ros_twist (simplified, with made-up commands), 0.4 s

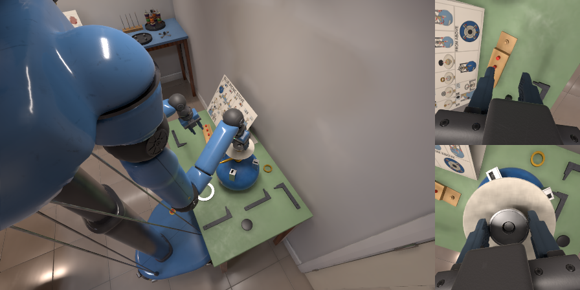R 468 -136 305, 27 4 -96, 16 -99 0, 58. L 413 113 250, 28 -9 -96, -91 28 -29, 38. Base. Camera 34 -486 1046, 39 45 -80, 72 -69 -4

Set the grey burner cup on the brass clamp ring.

right_twist: {linear: {x: 0.000, y: 0.000, z: -0.021}, angular: {x: 0.00, y: 0.00, z: 0.00}}
right_gripper: {position: 0.050}
left_twist: {linear: {x: 0.000, y: 0.000, z: 0.000}, angular: {x: 0.00, y: 0.00, z: 0.00}}
left_gripper: {position: 0.038}
cmd_vel: {linear: {x: 0.000, y: 0.000}, angular: {z: 0.000}}
